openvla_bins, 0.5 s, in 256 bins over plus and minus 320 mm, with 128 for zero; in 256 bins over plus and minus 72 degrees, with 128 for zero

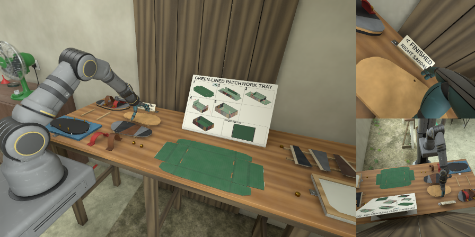R -224 -16 1048, -2 89 46, 50 -39 77, 81, tips 13 -29 92, 18 108 92, 3 108 93. Base. Camera 486, 3 -89 -45

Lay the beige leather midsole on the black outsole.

128 130 129 128 127 128 255 128 128 128 128 128 128 128 128 128 128 128 128
